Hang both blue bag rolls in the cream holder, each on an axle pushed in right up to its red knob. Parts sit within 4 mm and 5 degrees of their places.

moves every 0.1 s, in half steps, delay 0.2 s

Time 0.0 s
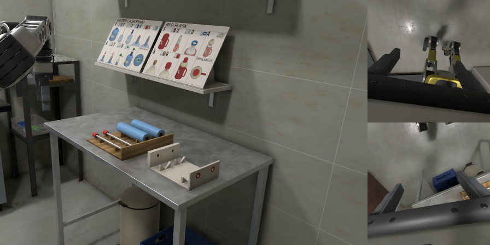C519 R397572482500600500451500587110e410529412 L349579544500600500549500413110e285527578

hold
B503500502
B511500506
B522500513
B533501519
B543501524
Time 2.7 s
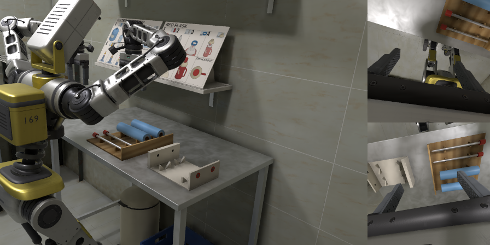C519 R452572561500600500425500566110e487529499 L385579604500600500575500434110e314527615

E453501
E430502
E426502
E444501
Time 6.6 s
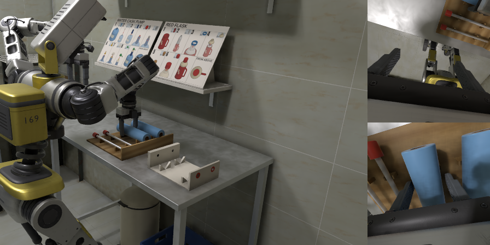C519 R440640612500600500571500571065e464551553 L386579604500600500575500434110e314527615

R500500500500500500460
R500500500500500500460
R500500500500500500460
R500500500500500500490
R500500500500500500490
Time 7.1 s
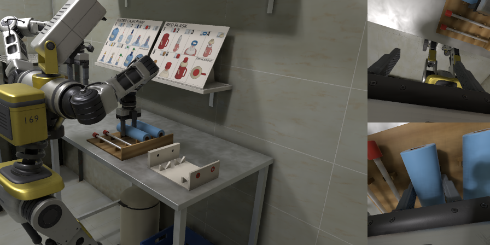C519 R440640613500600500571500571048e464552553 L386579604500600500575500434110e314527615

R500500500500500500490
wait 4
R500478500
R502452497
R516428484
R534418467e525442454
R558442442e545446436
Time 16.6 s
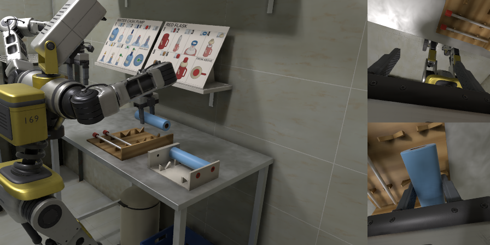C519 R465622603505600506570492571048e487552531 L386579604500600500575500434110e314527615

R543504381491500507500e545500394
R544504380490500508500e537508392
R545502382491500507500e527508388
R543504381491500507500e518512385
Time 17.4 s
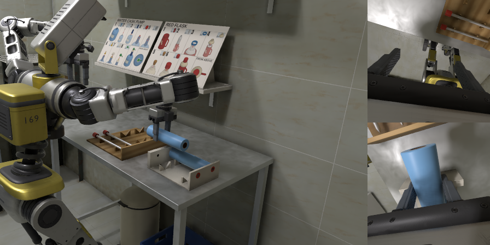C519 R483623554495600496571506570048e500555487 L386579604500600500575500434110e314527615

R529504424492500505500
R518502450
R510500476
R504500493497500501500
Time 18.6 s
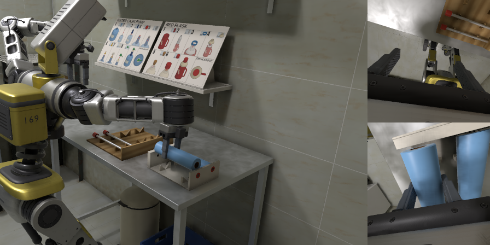C519 R491633530490599490570515570048e497565465 L386579604500600500575500434110e314527615

R500524500
R500508500501500498514
hold
R500500500500500500500
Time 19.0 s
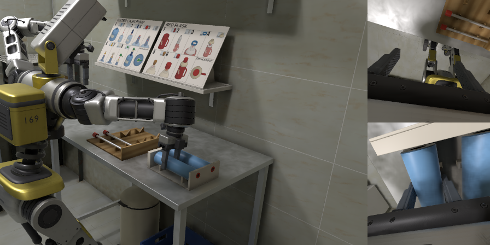C519 R491641530490599490570514570048e497566466 L386579604500600500575500434110e314527615

hold
hold
hold
R502480501 L489508514500492500500
R503454507 L477516535500484500500
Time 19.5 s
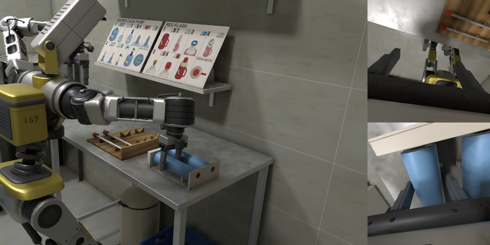C519 R491641530490599490570514570062e497566466 L386579604500600500575500434110e314527615

R501426514 L461526558500474500500
R493412524500500500497 L448534576500466500500
R459430545 L441540586500460500500
R427460568 L438542591500458500500
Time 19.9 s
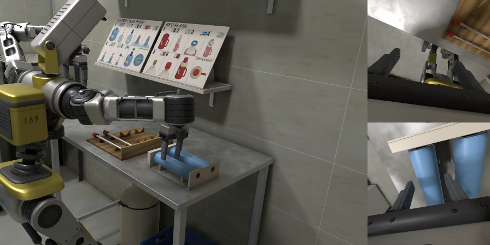C519 R491626533490599491570513570059e497563467 L378585616500600500586500449110e305537617

R411484579e512460600 L441542591502460501500
R406498579499500502496e506464611 L447538580502464501500
R404502578e497470615 L461526558502472501500
R403504580501500503497e487478618 L473516537502482501500
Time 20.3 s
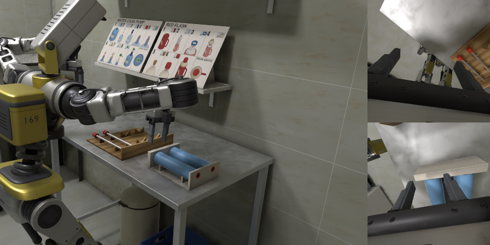C519 R473621549490599490570514570055e500554487 L365594635501600499597499477110e296554618

R404504578e479484618 L486508520502490501500
R404502578e468488616
R403504580e457492614
R405504581502500501496
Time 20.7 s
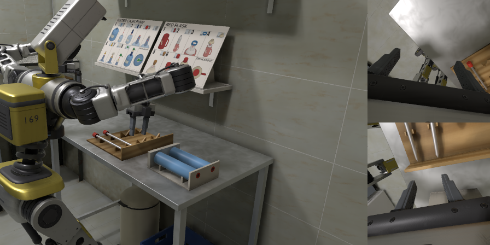C519 R452621567490599489570515570052e495550514 L361596640500600500599500486110e295558618

R405502581
R405502581500500500497
R403502580
R406504579
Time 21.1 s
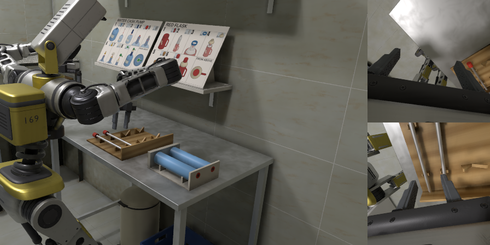C519 R433622582490599489570515570045e486550532 L361596640500600500599500486110e295558618

R412504578e416512571
R418502570501500503497e418514558
R439502552
R463502534
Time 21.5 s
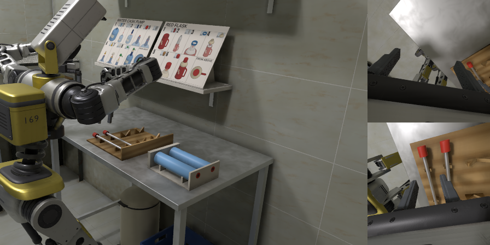C519 R413622599490599488570516570042e467553551 L361596640500600500599500486110e295558618

R484502519
hold
hold
hold
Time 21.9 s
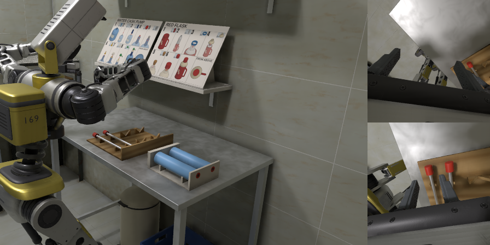C519 R405623605489599488570516570042e457555558 L361596640500600500599500486110e295558618

R499522497
R496546495
R492568493
R491578492
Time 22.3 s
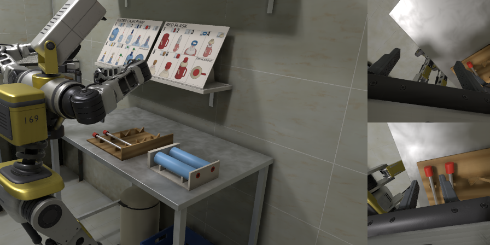C519 R405628605489599488570516570042e457558558 L361596640500600500599500486110e295558618

R491568492
R494548494
R498526496
hold
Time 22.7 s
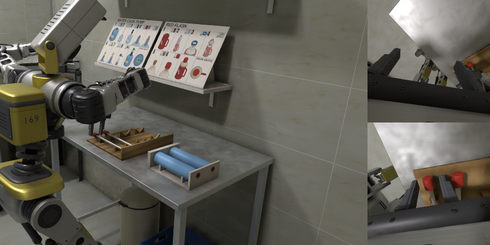C519 R403641603489599488570516570042e457564560 L361596640500600500599500486110e295558618

hold
R500498500500500500460
R500498500500500500460
R500500500500500500469
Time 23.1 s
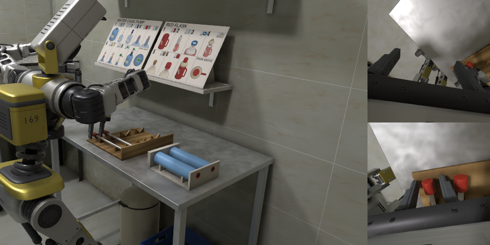C519 R403643603489599489570516570042e456566560 L361596640500600500599500486110e295558618

hold
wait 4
R502480501
R502456501
R504426498500502500500
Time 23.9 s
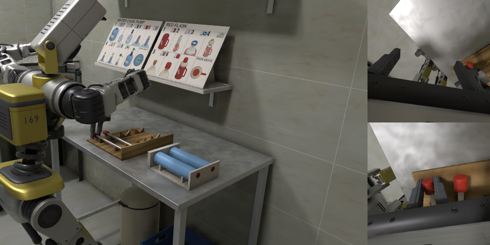C519 R403642603489599489570516570021e457565560 L361596640500600500599500486110e295558618

R512408488500506500500
R544426466499522502500
R574456442496540502500e583452435
R590480431496548502500e592460420
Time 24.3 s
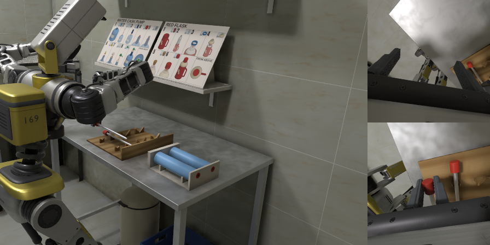C519 R406626601488599490573516567021e459557557 L361596640500600500599500486110e295558618

R595494426496548502500e591474410
R595500426497550505500e585484401
R595504426497550505500
R597504427498550503500
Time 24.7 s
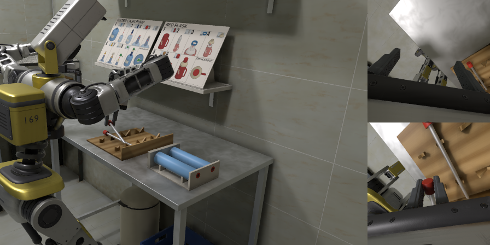C519 R425622586482598494591519537021e479548540 L361596640500600500599500486110e295558618

R597502427498550503500
R594502428498550503500
R596502429498550503500e531510370
R597502427498548503500e519516367
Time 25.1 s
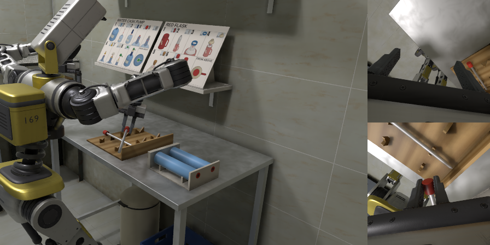C519 R447622570478597501597523499021e494548514 L361596640500600500599500486110e295558618

R597502427498548503500e508528365
R597502427500550504500
R599502429501550503500e486556375
R600502430501550503500e477564383
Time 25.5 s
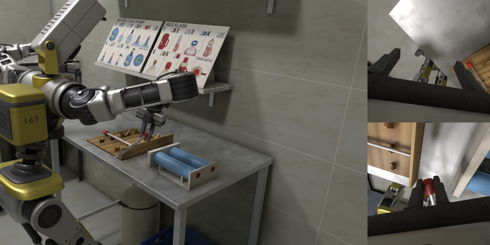C519 R468622554476597510589526463021e499552484 L361596640500600500599500486110e295558618

R600502430501550503500
R601504428501550503500
R601502428501550503500
R601502428502550501500
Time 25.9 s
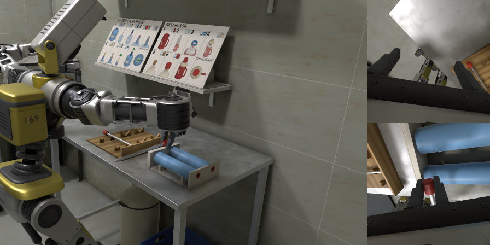C519 R492623536480595522565530430021e491568453 L361596640500600500599500486110e295558618

R601502428502550501500
R602502426502550501500
R602502426502550501500e477528479
R604502427502550501500
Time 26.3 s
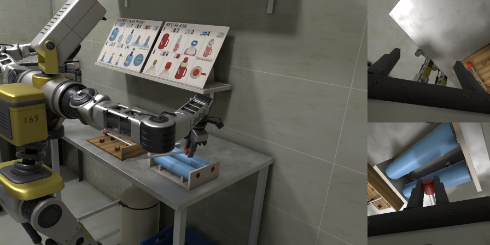C519 R511623522487595530538533413021e484575443 L361596640500600500599500486110e295558618

R604502427502550501500
R603502424503550499500
R603502424503550499500
R603502424503550499500
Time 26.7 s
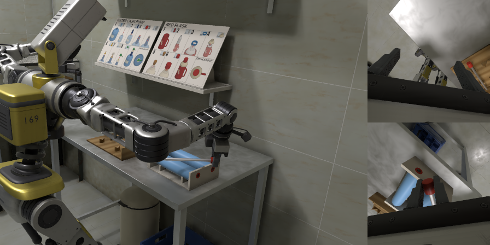C519 R536623504500593536498536407021e480579439 L361596640500600500599500486110e295558618

R605500425502550497500
R603500424502552497500
R603500424502552497500
R602504426502550497500
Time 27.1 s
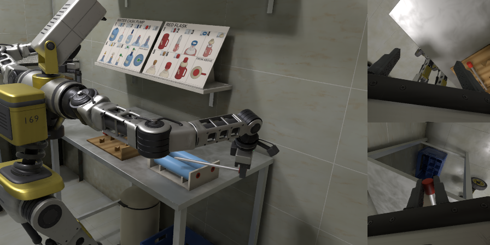C519 R556623489513593536467538413021e482577441 L361596640500600500599500486110e295558618

R594510433501546498500
R562536458501536498500
R529562487500524496500
R505562503
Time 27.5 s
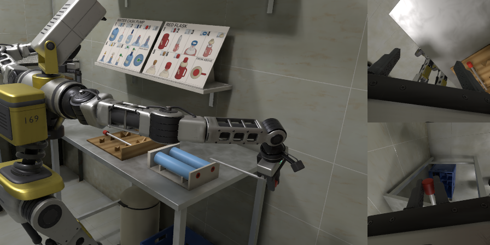C519 R576626474525592531439540432021e489572450 L361596640500600500599500486110e295558618

R492544509
R493522508500500500500
hold
R499500502
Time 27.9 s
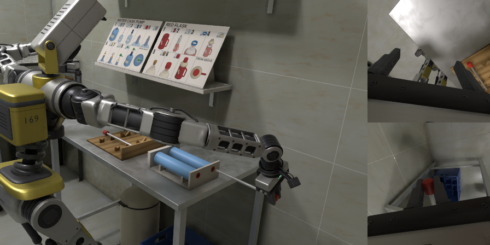C519 R577638474529591529435541436021e490573451 L361596640500600500599500486110e295558618

hold
hold
R498498503
R493498508
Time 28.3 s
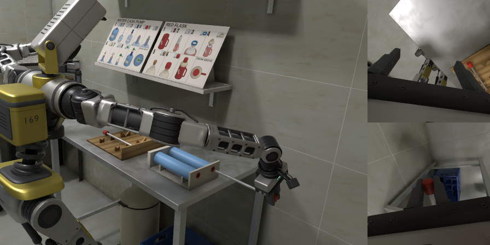C519 R577638474529591529435541436021e490573451 L361596640500600500599500486110e295558618

R488500512
R484500516
R480498521
R479498520
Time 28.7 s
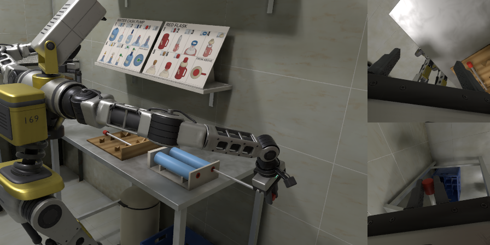C519 R574638477529591529435541436021e489574449 L361596640500600500599500486110e295558618

R485500514
hold
hold
hold
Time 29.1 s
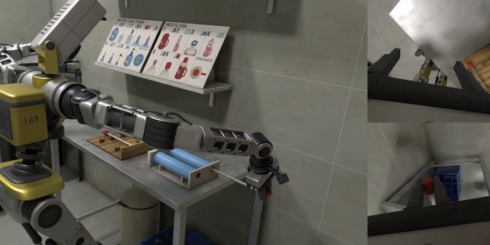C519 R571637480529591529435541436021e487575446 L361596640500600500599500486110e295558618

R500498500
R493500508
R479500523
R460498539
R440498557
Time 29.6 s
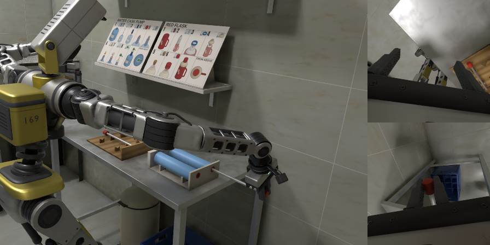C519 R570638481529591529435541436021e486575446 L361596640500600500599500486110e295558618

R426500572501500503500
R421500578
R420500580e487508490
R422500579e497508498
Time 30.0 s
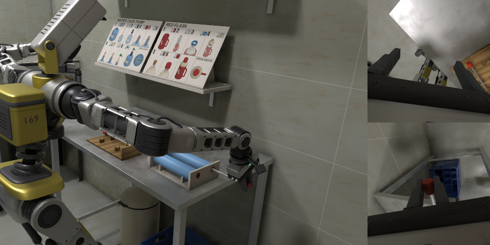C519 R555637497529591528435541436021e481576439 L361596640500600500599500486110e295558618

R429500572
R443500557
R458500543
R470500531
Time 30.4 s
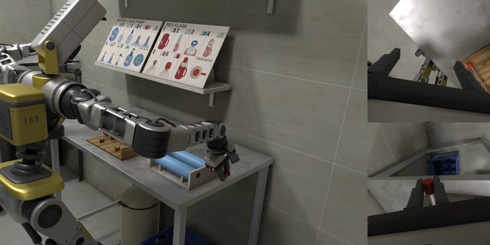C519 R539637513529591528435541436021e481577439 L361596640500600500599500486110e295558618

R480500518
hold
R499500502
hold
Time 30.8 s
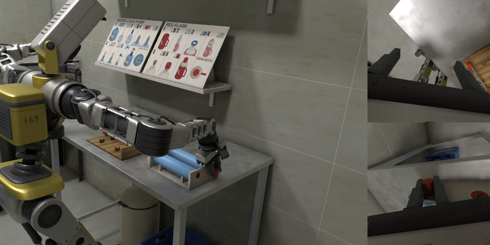C519 R535637517529591529435541436021e482577440 L361596640500600500599500486110e295558618

hold
hold
R499500502500500500521
hold
hold
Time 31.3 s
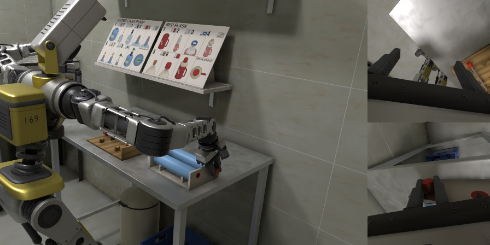C519 R535637517529591528435541436021e482576440 L361596640500600500599500486110e295558618

hold
R500492496
R497474486
R493446473
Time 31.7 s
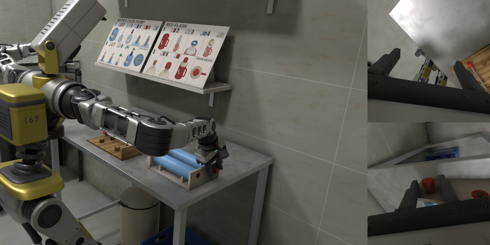C519 R535637517529591528435541436042e482576441 L361596640500600500599500486110e295558618

R489418461
R469418474499486502500e476518481
R430444519494456506500e497508498
R404472559489434507500e520490517
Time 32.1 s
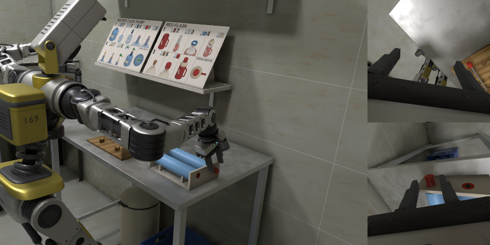C519 R533626512529591529435541436042e477578436 L361596640500600500599500486110e295558618

R396492580487428506500e538478534
R396504585488428504500
R397506583486426503500
R398506581487426502500
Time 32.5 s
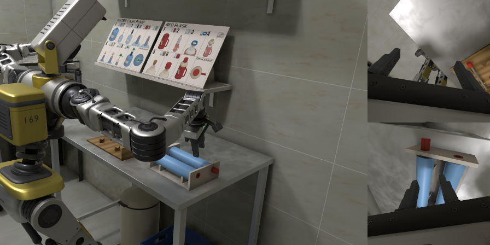C519 R512618524510595531472532410042e483576441 L361596640500600500599500486110e295558618

R398506581488426500500
R398504581487428499500
R401504580488428497500e546452625
R403504580490428494500e533452636
